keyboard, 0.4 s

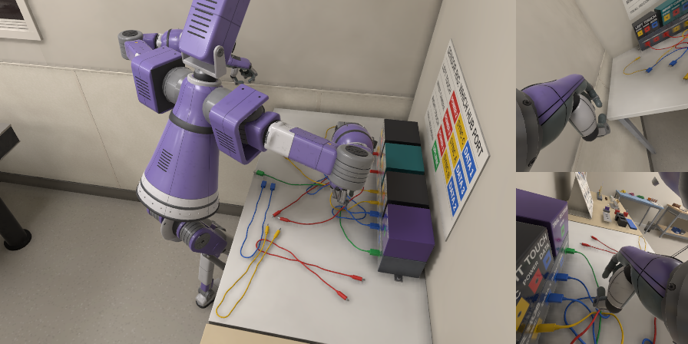R 271 950 850, 26 95 -15, -52 1 -86, 11, tips 17 29 106, 18 65 108, 6 44 74, -10 40 66. L -71 853 1425, 19 98 2, -97 19 -17, 7, tips 17 -31 106, 18 -63 108, 6 -43 74, -10 -40 66. Base. Camera 1041, -2 69 72, 100 3 0

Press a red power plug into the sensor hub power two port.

R> a33 f3 s102 e3
